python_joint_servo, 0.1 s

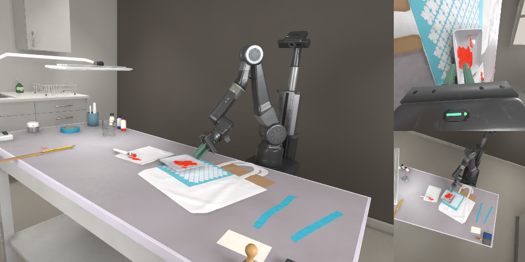R joints 44 30 117 122 27 -53, 456 -214 34, 76 -20 -62, 60 -16 79, 18. Torso joints 453. Camera 1458 490 450, -79 -57 -23, -59 80 7
arm.servo_j([0.764, 0.524, 2.039, 2.123, 0.471, -0.933])
arm.gripper.move(0.018)
torso.move(0.453)

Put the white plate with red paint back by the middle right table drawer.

arm.servo_j([0.764, 0.530, 2.039, 2.132, 0.474, -0.943])
